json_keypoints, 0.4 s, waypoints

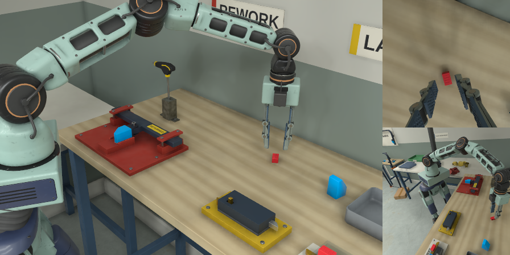R 682 50 63, 0 1 -100, 88 -47 0, 40. Base. Camera 152 -938 667, 24 86 -45, 96 -28 -1
{"arm": {"points": [681.2, 49.1, 183.2, 655.3, 64.1, 63.2, 707.9, 35.8, 63.2]}, "base": [0.0, 0.0, 0.000]}

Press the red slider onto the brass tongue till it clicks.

{"arm": {"points": [681.0, 47.2, 179.1, 655.0, 62.1, 59.1, 707.9, 34.2, 59.1]}, "base": [-0.5, 0.3, 0.000]}
